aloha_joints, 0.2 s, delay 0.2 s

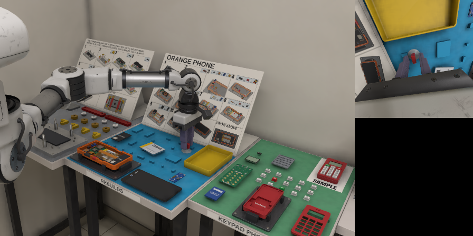R joints -33 97 92 80 -97 -89 42, 830 -73 28, 0 -1 -100, -100 -3 0, 26. Torso joints 553. Base. Camera -25 -634 550, 75 53 -39, 59 -81 3
[-0.581, 1.685, 1.602, 1.397, -1.699, -1.554, 0.728, 0.24, 0.553, 0.000, 0.000, 0.000]

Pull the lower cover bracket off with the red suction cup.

[-0.581, 1.684, 1.602, 1.396, -1.699, -1.555, 0.729, 0.00, 0.553, 0.000, 0.000, 0.000]
